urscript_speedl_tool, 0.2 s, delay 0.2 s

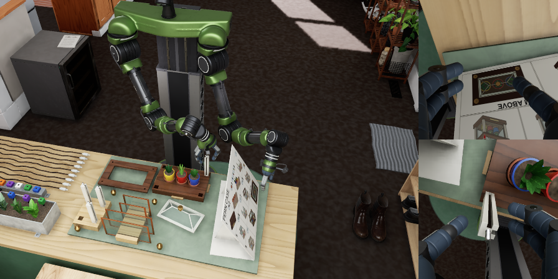R 4 1311 1239, 1 100 0, -99 1 -17, 48, tips 0 -33 145, 12 32 147, -12 32 147. L 284 1352 1128, 0 100 0, -44 0 -90, 59, tips 0 39 145, 12 -38 147, -12 -38 147. Base. Camera 2301, 1 69 72, 100 -1 0

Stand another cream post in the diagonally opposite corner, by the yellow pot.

speedl(in_tool([0.056, 0.201, -0.002, 0.03, 0.08, 0.34]), a=5) # right
rq_move(183) # right
set_thumb([0.000, 0.010, 0.000]) # right
set_index([0.000, -0.009, 0.000]) # right
set_middle([0.000, -0.009, 0.000]) # right
speedl(in_tool([0.000, 0.000, 0.000, 0.00, 0.00, 0.00]), a=5) # left
rq_move(134) # left
set_thumb([0.000, 0.000, 0.000]) # left
set_index([0.000, 0.000, 0.000]) # left
set_middle([0.000, 0.000, 0.000]) # left
set_base([0.000, 0.000, 0.00])
